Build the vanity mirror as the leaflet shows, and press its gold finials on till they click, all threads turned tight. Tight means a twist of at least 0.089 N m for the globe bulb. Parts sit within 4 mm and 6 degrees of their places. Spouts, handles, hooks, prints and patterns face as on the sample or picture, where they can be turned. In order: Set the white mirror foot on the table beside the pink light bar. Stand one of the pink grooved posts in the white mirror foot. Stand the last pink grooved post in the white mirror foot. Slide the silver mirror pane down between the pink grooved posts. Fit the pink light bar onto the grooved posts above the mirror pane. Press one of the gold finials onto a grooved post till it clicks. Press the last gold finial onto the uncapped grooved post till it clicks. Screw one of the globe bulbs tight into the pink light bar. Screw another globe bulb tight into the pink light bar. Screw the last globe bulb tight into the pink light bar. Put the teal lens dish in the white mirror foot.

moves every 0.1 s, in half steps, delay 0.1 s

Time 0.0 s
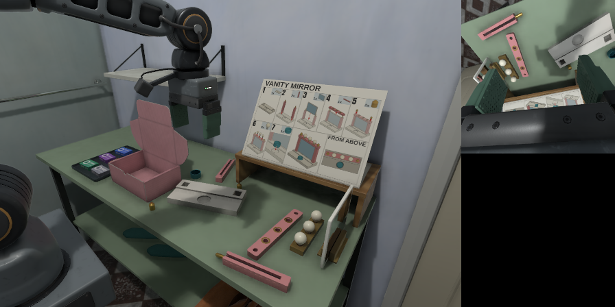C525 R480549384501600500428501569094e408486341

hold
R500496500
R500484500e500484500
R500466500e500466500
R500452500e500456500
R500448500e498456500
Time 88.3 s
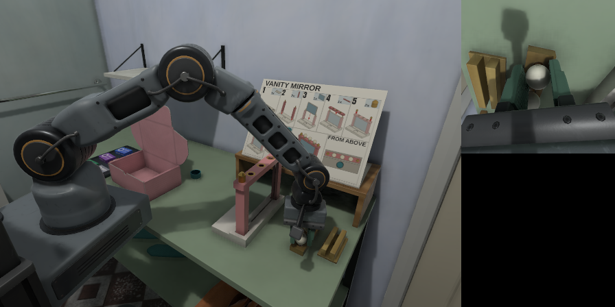C525 R544623379501600500403501523029e479517377

hold
R500494500
R500480500
R497460501500498500500
R493438503500492500500
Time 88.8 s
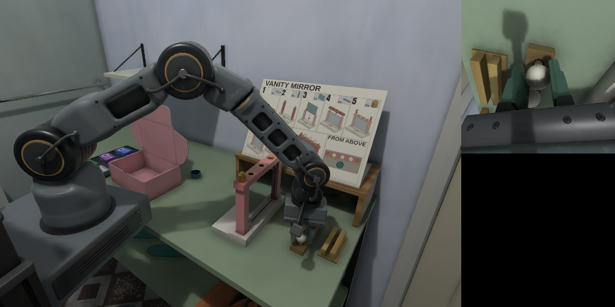C525 R543619379501600500403501523029e478515377

R483420510500480500500
R468404519499462502500
R456396526499446502500
R447396529498436499500
R443400531498430499500
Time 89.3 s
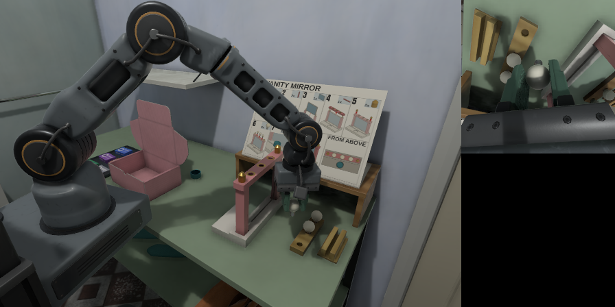C525 R535595384501600499401501486029e464497379

R440400535499428502500
R437406537499428502500
R435418536501430503500
R440438535501438503500
R451460530502452501500
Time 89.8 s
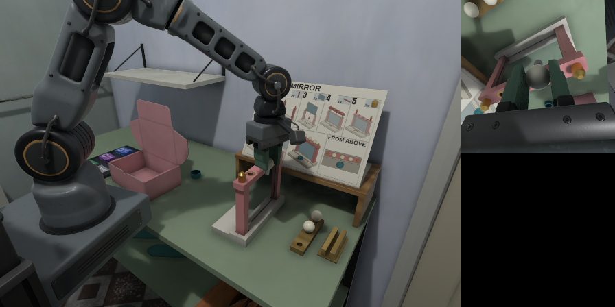C525 R519572393501600499428500431029e444483380

R462486525502464501500
R472508517501474503500
R484524509501486503500
R495528504
R499522502
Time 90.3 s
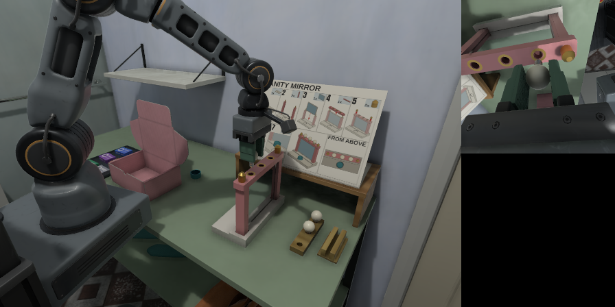C525 R512573397500600500443500418029e440481381

R499512502500500500500
hold
hold
hold
R501502498
R501506498
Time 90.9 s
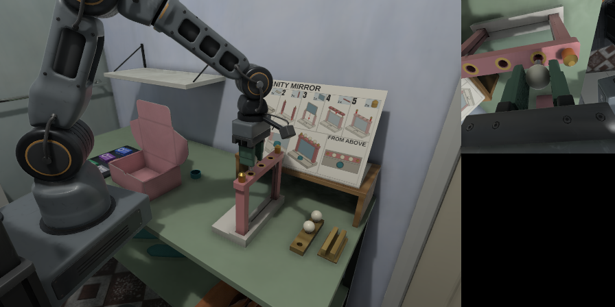C525 R512576398500600500443500418029e441482381

R500510500
R500512500
R500512500
R500512500
R500512500
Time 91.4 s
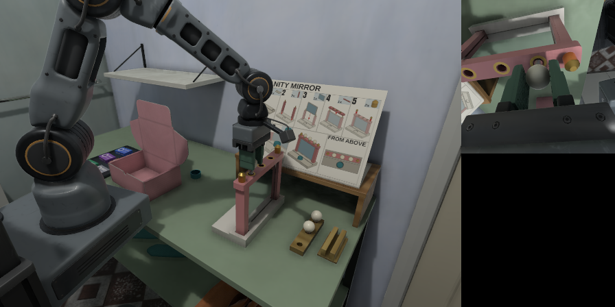C525 R512579397500600500443500418029e442483381

R500512500
R500510500
R500500500
hold
hold
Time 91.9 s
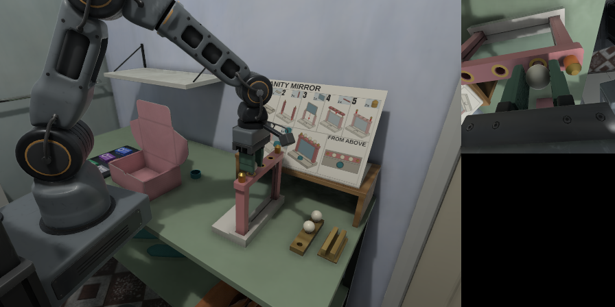C525 R512580397500600500443500418029e443483382

hold
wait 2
R500500500500522500500
R500500500500548500500
R500502500500576500500
R500502500500596500500
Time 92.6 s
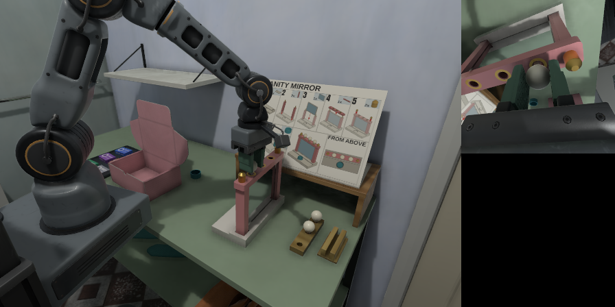C525 R512580397501600500421501439029e443483381

R500502500500608500500
R500502500500610500500
R500502500499610502500
R500502500499608502500
R500502500500610500500
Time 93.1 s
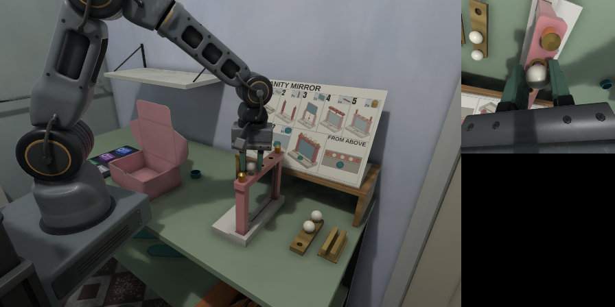C525 R512580397500600500403500523029e443483381

R500502500498610499500
R500502500499610502500
R500502500500610500500
R500502500500610500500
R500502500500608500500
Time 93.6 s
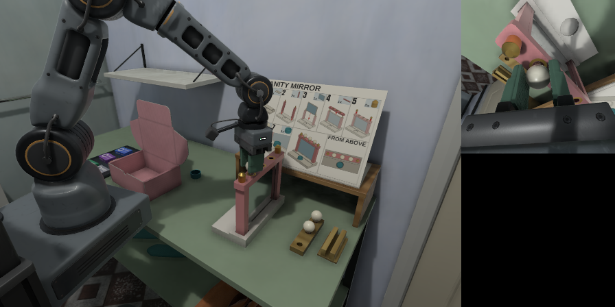C525 R512580397501600500467500594029e443483382

R500502500499610502500
R500502500500610500500
R500502500500612500500
R500502500500604500500
R500502500499580502500
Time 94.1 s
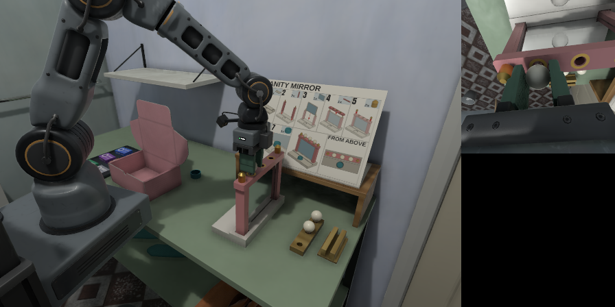C525 R512580397500600501561499579029e443483381

R500502500499554502500
R500502500500540500500
R500502500498536499500
R500502500498536499500
R500502500500540500500
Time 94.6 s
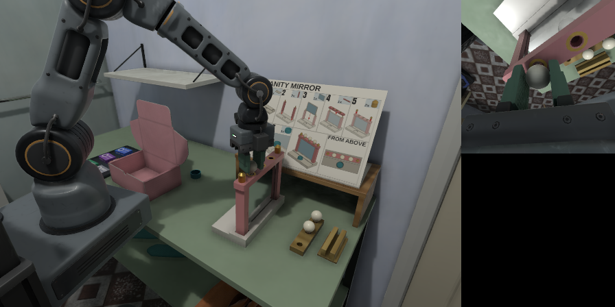C525 R512580397500600500590500544029e443483381

R500502500500566500500
R500502500500592500500
R500502500500606500500
R500502500500610500500
R500502500499610502500
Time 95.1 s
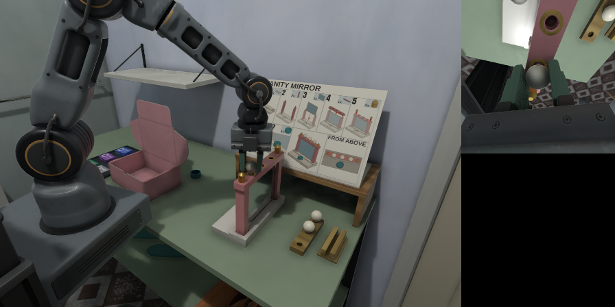C525 R512580397501600500593500462029e443483381

R500502500499604502500
R500502500500588500500
R500502500500564500507
R500502500500534500500
R500502500500512500500
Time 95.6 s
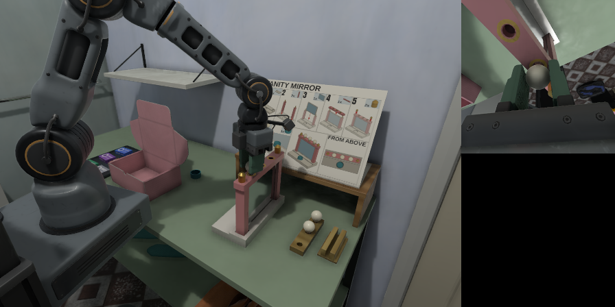C525 R512580397500600500548500412035e443483381

hold
R500498500500496500500
R500494500500478500500
R500490500500454500500
R500492500500424500500
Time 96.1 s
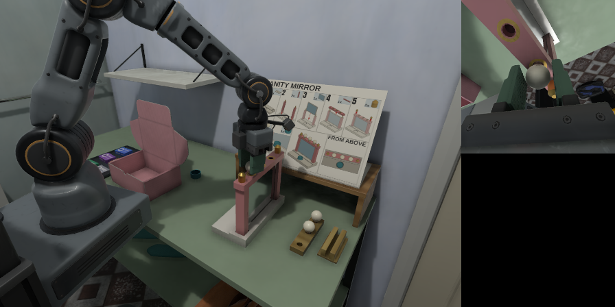C525 R512579397500600500561500421036e443483381

R500498500500402500500
R502500501500392500500
R500500500500388500500
R500500500503388499500
R500502500502388501500
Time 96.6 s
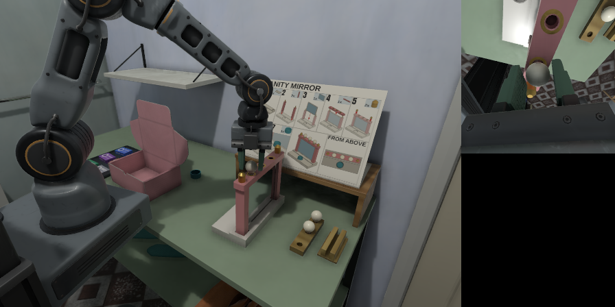C525 R512579397500600500600500494036e443483381

R500500500500388500500
R500500500500388500500
R500500500500388500500
R500500500500388500500
R500500500502388501500
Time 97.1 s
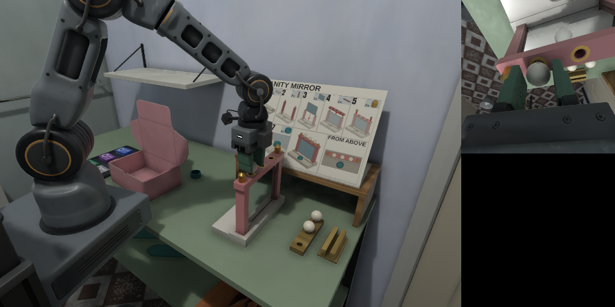C525 R512579397500600500549500587036e443483381

R500500500502388501500
R500500500500390500500
R500500500501388498500
R500500500500388500500
R500500500500388500500
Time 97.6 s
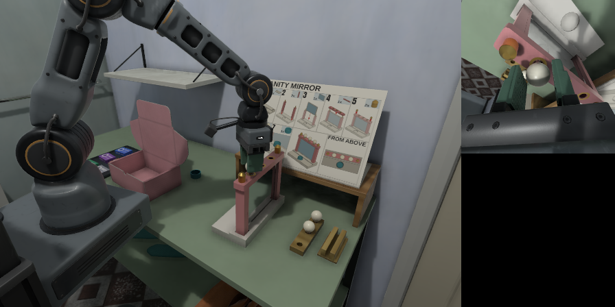C525 R512579397500600500462500592036e443483381

R500500500500388500500
R500500500500390500500
R500500500500388500500
R500500500502388501500
R500500500502388501500
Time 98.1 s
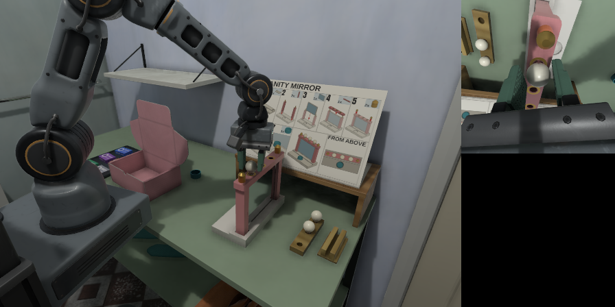C525 R512579397500600500400500506036e443483381

R500500500500390500500
R500500500500390500500
R499500502501394498500
R500504500501412498500
R500508500500434500497
